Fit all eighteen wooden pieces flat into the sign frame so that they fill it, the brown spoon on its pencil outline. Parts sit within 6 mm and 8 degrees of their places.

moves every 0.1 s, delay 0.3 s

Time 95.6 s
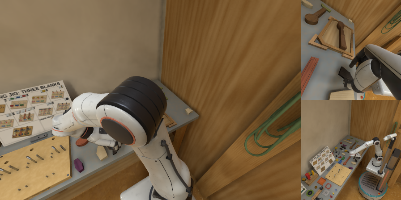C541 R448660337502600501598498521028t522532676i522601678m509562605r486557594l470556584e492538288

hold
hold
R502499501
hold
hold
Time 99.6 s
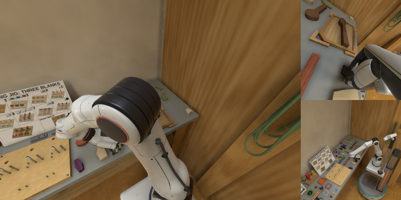C541 R448665337501600501598499520015t521540677i521591678m509561602r486557591l470556581e490539289

R502499500m500500496r500501496l500501497
R502492500m500500496r499501496l500501497
R502483501i502489497m500500496r499501496l500501497
R505474504500499500500m500501496l500501497
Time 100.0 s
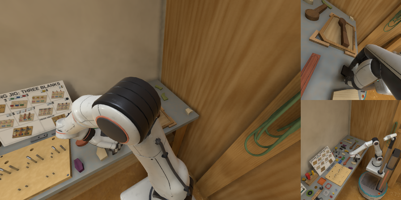C541 R448665337501600500598499520015t521540677i521591678m509561596r486558586l470557577e490539289

R510472511r500502498
R522477529500498500500
R534483545500497500500m500502499r500502499l500501499
R541491554500497500500
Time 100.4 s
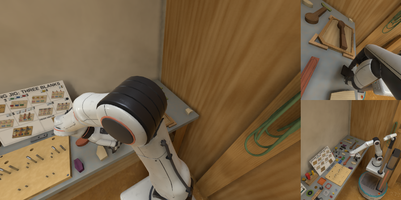C541 R449657338501600500598499521015t521540677i522591678m509562591r486558581l469559573e496537287

R542496555501496499500
R543499555501496499500
R543499555502496499500
R542500554502497499500
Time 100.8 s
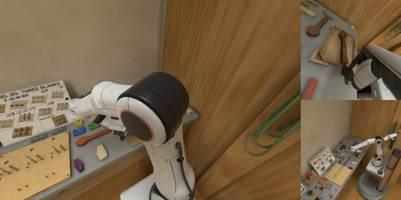C541 R463651357500600499597500525016t521540677i522591678m509564589r486560580l469560572e503536289

R542500554502496499500
R540500553502496499500
R537501548502497499500
R529505537502498499500
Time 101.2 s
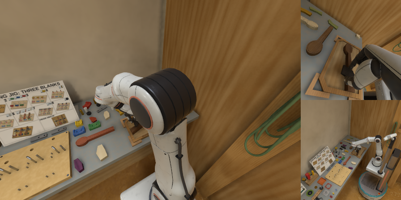C541 R481651381500600499595500531016t521540677i522591678m509564589r486561580l469560572e505536295

R518508523502498499500
R508513510
R502517503
R500515499
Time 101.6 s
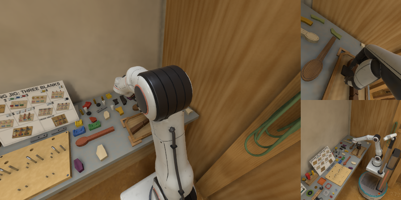C541 R495653399500600498594500535016t521540677i522591678m509564589r486561580l469560572e506538302

R500510499
hold
R500501499501500500500
hold
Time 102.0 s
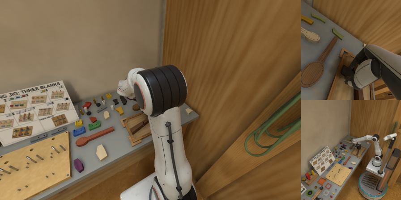C541 R496659400501600500593499536016t521540677i522591678m509564589r486561580l469560572e505540306

hold
hold
hold
hold
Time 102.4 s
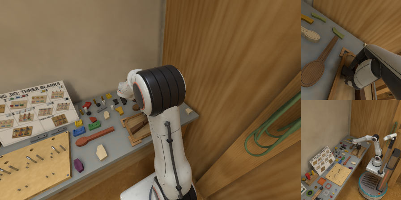C541 R496660400501600501593499536016t521540677i522591678m509564589r486561580l469560572e504540306

R500499499
Rt502513497i501489497r499501499
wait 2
R502499497
R503500496500499500500
R503500496
hold
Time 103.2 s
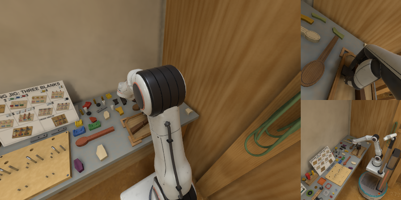C541 R496660400501600501593499536016t521540677i521591678m509564589r485561579l469560572e505539305

R501503498
R501506499
R501505500
R501502502500501500500t501509498i501492498
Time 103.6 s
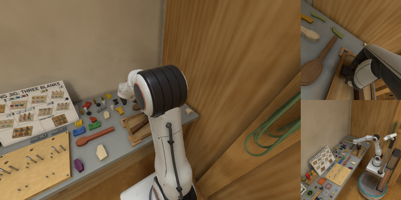C541 R497660399501600501593499537016t521540677i521591678m509564589r485561579l469560572e505539305

Rt500503499i500497499
R501500500t500499500i500501500
Rt500499500i500501500
Rt500498500i500502500
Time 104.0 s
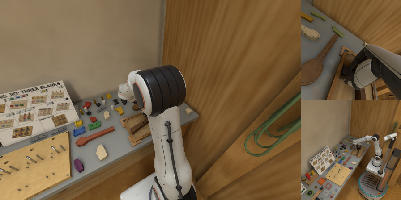C541 R497662400501600501593499536017t521540677i521592678m509564589r485561579l469560572e504540306

Rt500497500i500502500
Rt500495500i500504500
hold
Rt500496500
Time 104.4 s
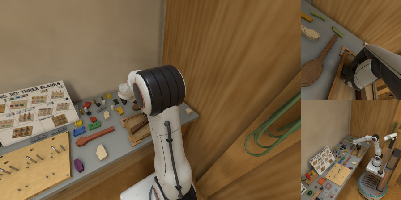C541 R497662400501600501593499536020t521538677i521594678m509564589r485561579l469560572e504540306

Rr501500500l499500500
hold
Rt501499500
Rt501500500
hold
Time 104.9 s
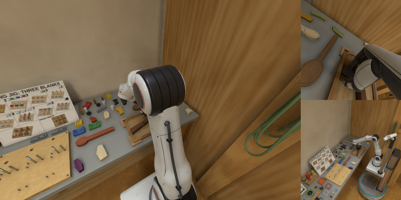C541 R497662400501600501593499536027t522533677i521598678m509564589r486561579l467560572e504540306

Ri500499500r499500500l501500500
R500498499t500501500
R500491499
R500482499t500501500m500499503r500499502l501500502
R498475499t500502500m500498509l502497506
R492472499t500499500i500503500m500497511r500497508l501498504
R472477497500498500500t500498500i500504500m500499508r500498505l501497507
R451485495500497500500m499501505l500500505
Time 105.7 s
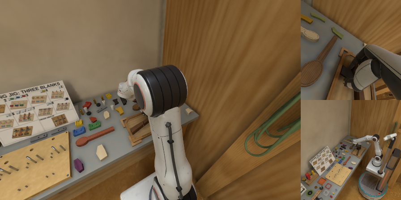C541 R497657399501600501593499536025t522534677i521597678m509564591r486560581l468560573e506538303

R437493494500497500500m499500503r500500503l500501504
R432498493499497500500m500500503l501500502
R432501493499496501500m500500503r500500503l501500502
R433501493499496501500r500500503l501499502
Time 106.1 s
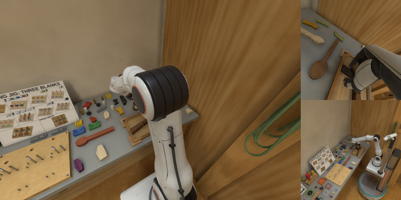C541 R482648398501600502592498538028t522533677i521601678m509562602r486558587l469557581e501539303

R434501493499496501500r500500503
R432501493500496502500r500500503
R433501493500496502500r500499502l501499501
R433500493500496501500
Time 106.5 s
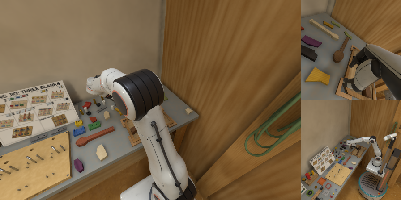C541 R453648396502600501590497543028t522533677i521601678m509562605r486558591l470557583e487546308

R433501493500496501500
R434504493500496502500
R437511493500496502500
R444518495500496502500
